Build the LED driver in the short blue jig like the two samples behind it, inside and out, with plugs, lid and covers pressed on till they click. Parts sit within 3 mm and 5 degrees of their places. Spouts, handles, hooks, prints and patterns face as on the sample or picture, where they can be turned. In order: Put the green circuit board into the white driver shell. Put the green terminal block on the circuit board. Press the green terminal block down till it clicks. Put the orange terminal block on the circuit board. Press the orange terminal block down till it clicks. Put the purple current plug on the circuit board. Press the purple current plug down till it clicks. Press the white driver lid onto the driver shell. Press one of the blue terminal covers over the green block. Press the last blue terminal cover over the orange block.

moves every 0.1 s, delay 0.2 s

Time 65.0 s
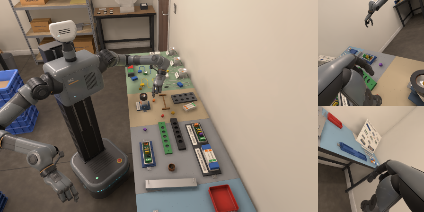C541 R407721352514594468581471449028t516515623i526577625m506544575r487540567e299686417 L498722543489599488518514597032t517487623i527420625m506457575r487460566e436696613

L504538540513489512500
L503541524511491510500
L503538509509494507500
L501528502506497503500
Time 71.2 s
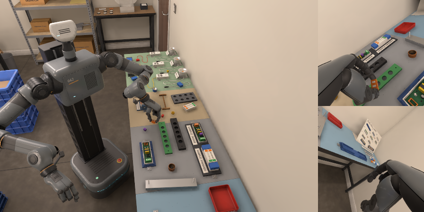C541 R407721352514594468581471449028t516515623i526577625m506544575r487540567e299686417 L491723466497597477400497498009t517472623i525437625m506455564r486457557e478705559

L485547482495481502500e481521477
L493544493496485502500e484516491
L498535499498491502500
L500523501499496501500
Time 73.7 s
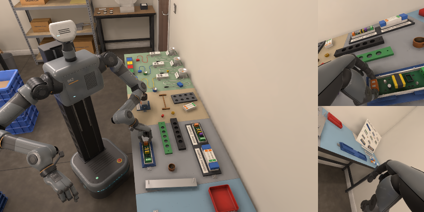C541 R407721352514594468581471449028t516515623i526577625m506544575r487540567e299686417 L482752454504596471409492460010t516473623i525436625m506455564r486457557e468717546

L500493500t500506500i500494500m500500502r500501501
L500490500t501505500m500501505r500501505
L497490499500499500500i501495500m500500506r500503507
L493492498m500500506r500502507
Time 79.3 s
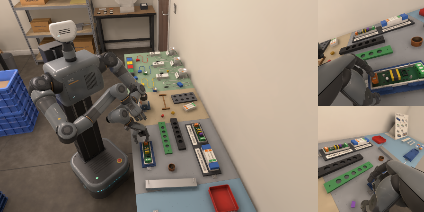C541 R474717479522593528560510421028t516515623i526577625m506544575r487540567e390693420 L475748452504596473410492457031t517486623i527420625m506456575r487460567e465718541

R504444494e515472498 L500499500
R509443488e513456490 L501494500498501503500
R515447481e508448486 L503487502496502506500e504497508
R522455471e503460490 L510480510496503507500e508494515
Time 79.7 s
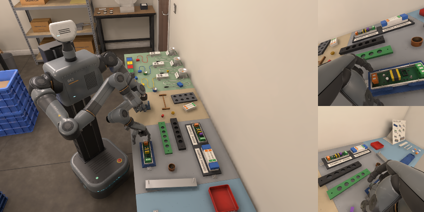C541 R475698478522593528561509421028t516515623i526577625m506544575r487540567e394686420 L475747452504596473410492457052t516500623i528407625m506456575r487460567e465718541

R526466464e500476494 L519477518498504507500
R527480463e499486496 L531479529501506505500
R525491467e498492497 L541482538503507503500
R518497476500500499500e500496499 L544486542505509501500
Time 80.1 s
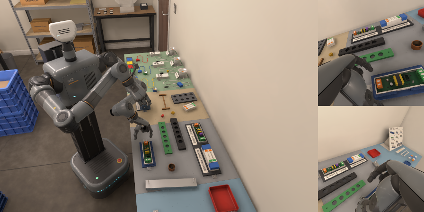C541 R484679466522594528561510421028t516515623i526577625m506544575r487540567e397668416 L480740456493595468410481461053t516501623i528407625m506456575r487460567e468716548

R510499486e499500499 L545488543507512498500
R502504497e499501499 L545490543508514496500
R495510505 L544491543508516495500
R489519513 L544492544508519493500
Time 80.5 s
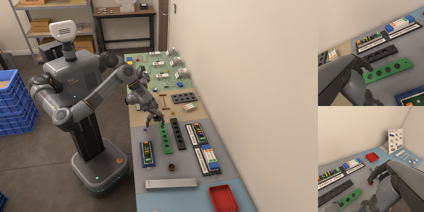C541 R493677455522593528561509421028t516515623i526577625m506544575r487540567e396666415 L501733477488597478405483476053t516501623i528407625m506456575r487460567e475705571

R485529520 L544492544508521492500
R481538526 L543494544509522491500
R479545529 L542496545509524490500
R479549528 L540497545509525490500e485463537
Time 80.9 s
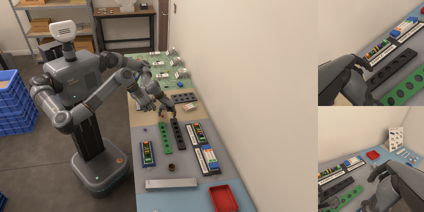C541 R487687462522593528561509421028t516515623i526577625m506544575r487540567e394674414 L521730497493600493400494503053t516501623i528407625m506456575r487460567e473690590

R480552526e493523503 L540498546509526490500e484464532
R483555522e492522504 L540499546509526490500e485471525
R486557517e492524505 L540502546509525490500e485476518
R490559513e490528508 L539509545509523491500e491480512
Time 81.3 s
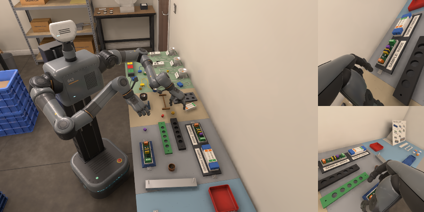C541 R479706472523593528561509421028t516515623i526577625m506544575r487540567e391682415 L538729515506600505407504536053t516501623i528407625m506456575r487460567e468678602

R493559508e489529509 L536517542509521492500e496484505
R496552504499500500500 L526525531508518493500
R498543501 L515531519507515494500
R499529499 L507526508506510496500
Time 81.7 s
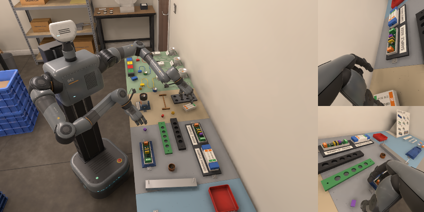C541 R474734479522593528561510421028t516515623i526577625m506544575r487540567e386696419 L557734538524596514429507570053t516501623i528407625m506456575r487460567e464668607

R500517499 L501518501504506497500
R500508500 L499509499
L499502499500501500500
L499500500
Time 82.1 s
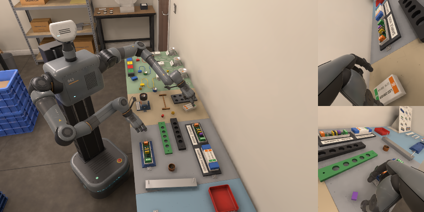C541 R475745479522593528561509421028t516515623i526577625m506544575r487540567e384699420 L559744541531593517440505580053t516501623i528407625m506456575r487460567e465671606

hold
R500500500t500503500i500498500 L500499500
R502503503500499500500t500505500i499496500 L501497500499500504500
R504506507 L502494501498500509500
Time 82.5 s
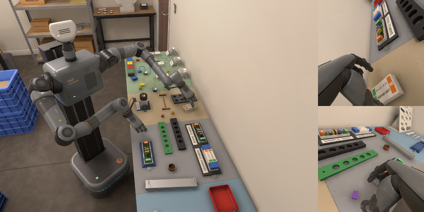C541 R474745479522593528561509421028t516515623i526577625m506544575r487540567e384699421 L559744541531594517440505580053t516501623i528407625m506456575r487460567e465671606

R506511510t500504500i499496500 L504491504497500513500e512478491
R507515511t500504500i499496500e508503510 L506488507496500516500e511490490
R507515510500499500500i499496500 L506485509495500520500e511502489
R505512507t500504500i499496500 L504480512493501523500
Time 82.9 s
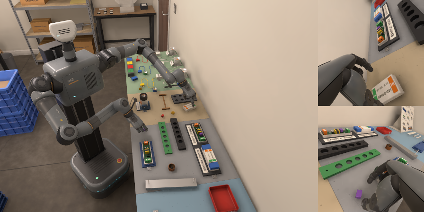C541 R476749483522593528561509422021t517521623i526572625m506544575r487540567e387701424 L560742542517598514440499580053t516501623i528407625m506456575r487460567e470663602

R502509503t500504500i499496500 L496478513492502520500
R500504501t500504500i499496500 L482479513493503510500
Rt500504500i499496500 L472481513494504502500e479486522
Rt500504500i499496500 L470484511496504495500e470497528
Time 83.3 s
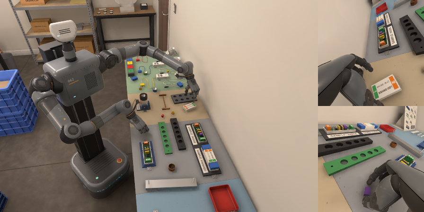C541 R479754485522593528562509422014t517525624i525567625m506544575r487540567e388702426 L559733547489599503443491581053t516501623i528407625m506456575r487460567e471663601

Rt500504500i499495500 L473489509498502487500e460511532
Rt500504500i499495500 L477492508500501482500e457516530
Rt500504500i499495500 L480492507501501478500e456513526
Rt501503499i500497499 L481493505502501477500e456517521
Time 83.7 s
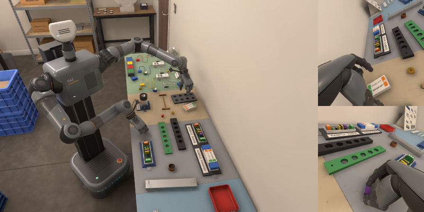C541 R478754485522593528562509422007t517529624i525562625m506544575r487540567e388702426 L548727551502600499446502584053t516501623i528407625m506456575r487460567e455666614

Rt501507498i499493497m500500498r500500498 L485495503501501482500e463526513
Rt502512496i499488495m500500497r500500497 L491497501501501488500e475527505
Rt502512496m500500497r500500497 L496500500501501494500
Rt502513497i499488496m500500497r500500497 L499501500500500498500
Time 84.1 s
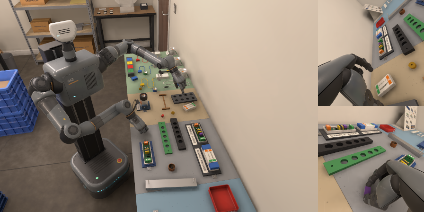C541 R478754485522593528562509422005t516531623i525560625m506544574r487540566e388702426 L542724554531595501450516585053t516501623i528407625m506456575r487460567e440675620

Rm500500497r500500497
Rm500500497r500500497
R500499500m500500497r500500497 L500500499
R500495500 L503503497
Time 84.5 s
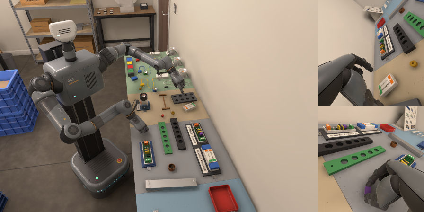C541 R478754485522593528562509422004t515532623i525560625m506544570r487540562e388702426 L541724554534594501451517585053t516501623i528407625m506456575r487460567e438676620

R500488500i499487495m500500497r500501497 L508506495501499500500
R500478499500498499500 L515512491503497500500
R501469497499494498500m500500497e501487488 L520518485504496501500
R503460488497489497500t504512496r500501499e498478479 L526524481504495501500
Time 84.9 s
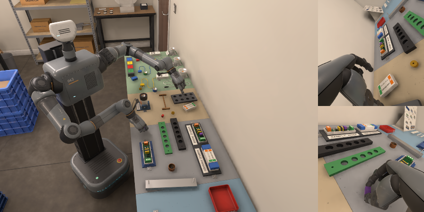C541 R478750485522593528562509422004t515532623i525560625m506544566r487541558e388700425 L544726552534594502450516585053t516501623i528407625m506456575r487460567e443677618

R504455475497486496500e490473472 L531528479505495500500
R506462460497484497500e480472467 L528526480505495500500
R508473448497482498500e473472466 L521522484505495500500
R509485442498481499500e471473470 L513517490
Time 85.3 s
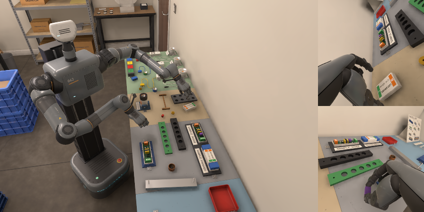C541 R480733478522593528575502434004t516531623i525560625m506544564r487542557e384690413 L556737544532594512444509582053t516501623i528407625m506456575r487460567e458680609

R509493439499481500500e474474476 L506511495502499500500
R510500438500481502500e480474482 L502506498501499500500
R510507440500481503500e489475488
R509518445501481504500e500480495
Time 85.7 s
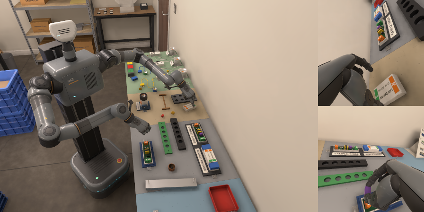C541 R483728452514594530591500458004t516531623i525560625m506544564r487542557e373678403 L560744541531593517440505580053t516501623i528407625m506456575r487460567e462684605

R507528454502482505500
R505532471502486504500
R502533488502490503500
R500526497501494502500
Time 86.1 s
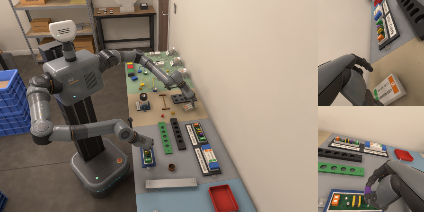C541 R487737430499594534599507485004t516531623i525560625m506544564r487542557e376673403 L560744540531593517440505580053t516501623i528407625m506456575r487460567e462684605

R499516500
R499507501
hold
hold
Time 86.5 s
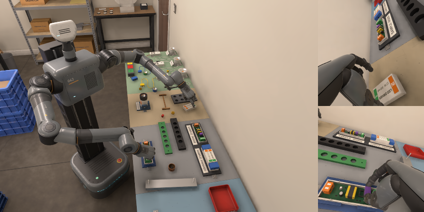C541 R487747428494593536599509492004t516531623i525560625m506544564r487542557e379677405 L560744541531593517440505580053t516501623i528407625m506456575r487460567e462684605

R500500500
R500500500
R500501503500502500500
R501501506500504500500
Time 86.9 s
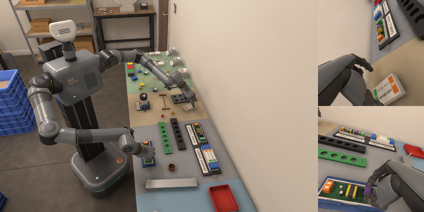C541 R487747429494593535599509492004t516531623i525560625m506544564r487542557e379677405 L560744541531593517440505580053t516501623i528407625m506456575r487460567e462684605

R500502506500504499500
R500502506500504499500e500499499
hold
hold
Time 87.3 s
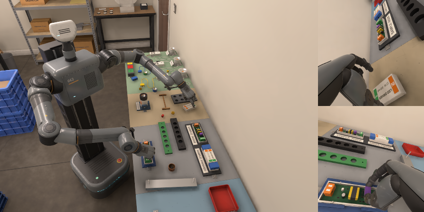C541 R487748431497593536599509486004t516531623i525560625m506544564r487542557e378677405 L560744541531593517440505580053t516501623i528407625m506456575r487460567e462684605

hold
R500500500
R500502500
R500504500
R500504500
R500504501
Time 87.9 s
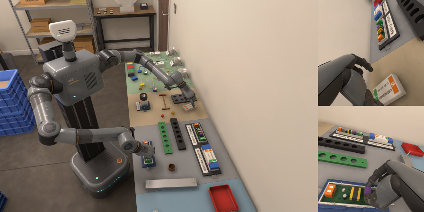C541 R487749431497593536599509486004t516531623i525560625m506544564r487542557e378678405 L560744541531593517440505580053t516501623i528407625m506456575r487460567e462684605

R500504501
R500504500
hold
R499501500
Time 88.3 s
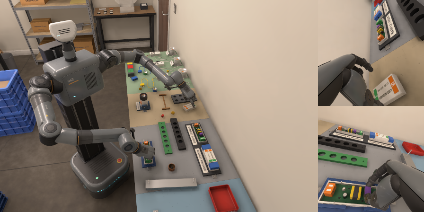C541 R487751432497593536599509486004t516531623i525560625m506544564r487542557e379679405 L560744541531593517440505580053t516501623i528407625m506456575r487460567e462684605

hold
hold
R500502500t503509498i499491497
Rt501503499i500497499
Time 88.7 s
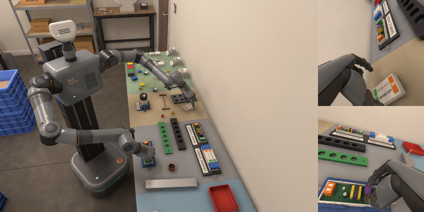C541 R487751432497593536599508486004t516531623i525560625m506544564r487542557e379679405 L560744541531593517440505580053t516501623i528407625m506456575r487460567e462684605

Rt500499500i500501500
R500501500t500499500i500501500 L500500500
R500499500t500498500i500502500
R500497500t500498500i500502500
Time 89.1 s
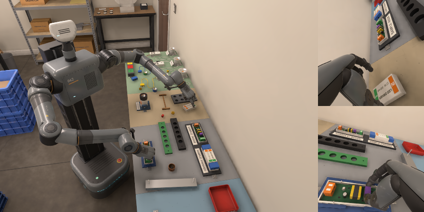C541 R487751432497593536599508486006t516530623i525561625m506544564r487542557e379679405 L560744541531593517440505580053t516501623i528407625m506456575r487460567e462684605

R500493500t500494500i500506500m500500502r500499501
R499491500i500506500m500500506r500499505
R497490500t501496500r500499505
R493492500500500499500m500500506r500499506
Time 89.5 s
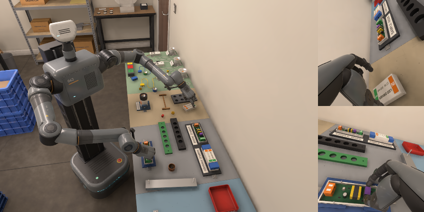C541 R487749432497593536599509486012t516526623i525566625m506544565r487542558e378678405 L560744541531593517440505580053t516501623i528407625m506456575r487460567e462684605

R488495499499500499500i500501500m500500505r500499505
R486499498m500500504
R489502499r500500502
R494504499m500500501r500500501
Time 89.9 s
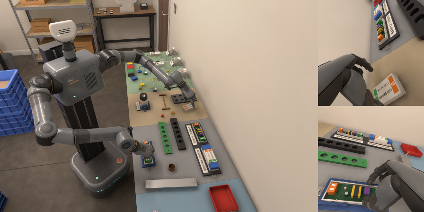C541 R484746431498594535599507485016t517523623i525569625m506544573r487540565e373677402 L560744541531594517440505580053t516501623i528407625m506456575r487460567e462684605

R498506500m500500501
R500508500
R499512500
R498515500i500502501
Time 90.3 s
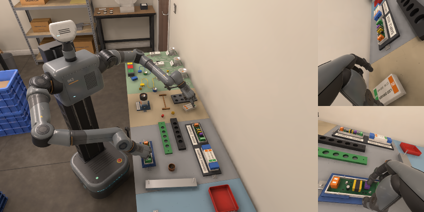C541 R482747431499594535599507486016t517523623i525568624m506544574r487540566e372677402 L560744541531593517440505580053t516501623i528407625m506456575r487460567e462684605

R498517501i500504501
R497519500i500505502
R496519500
Ri501508503
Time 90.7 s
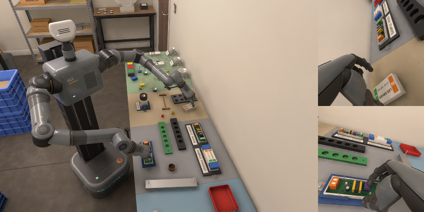C541 R483748431501594535599504485014t517523623i525565623m506544575r487540566e372679402 L560744541531593517440505580053t516501623i528407625m506456575r487460567e462684605

R496513500i501509503
R496508500i501510503
R497502500e501494499
R498498500i501509502e503493499
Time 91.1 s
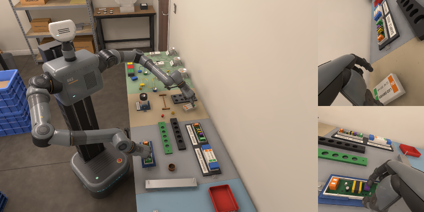C541 R482748431501594535599505485015t517523623i525566624m506544575r487540566e372678402 L560744541531593517440505580053t516501623i528407625m506456575r487460567e462685605

R500498500
hold
R500499501
Ri500499499
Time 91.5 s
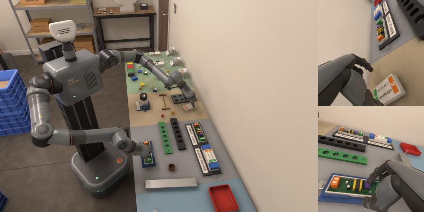C541 R481747431498594535599507486019t517523623i526574626m506544575r487540566e372676402 L560744541531593517440505580053t516501623i528407625m506456575r487460567e462684605

R500499500i500495499 L500501500t500496500i499504500
R500494500i500495499 L499505502t500494500i499506500
R500486499499499499500i500496499 L499511503t500494500i499506500
R496473498498498499500 L501520505500499500500t500494500i499506500
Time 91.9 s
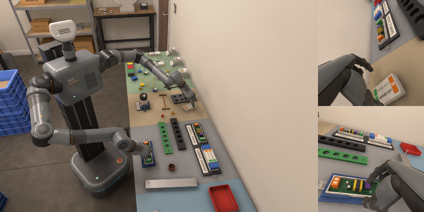C541 R481747431498594535599508486018t517523623i526572626m506544575r487540566e372676402 L560744541531593517440505580049t517499623i528409625m506456575r487460567e462685605

R488464495496496498500 L503525507t500495500i499506500
R473465486493493497500 L502521505t500495500i499506500
R458470476492492497500e455473486 L502513503500500499500t500496500i499505500
R448479471491491497500e447473489 L501505501t500497500i499505500
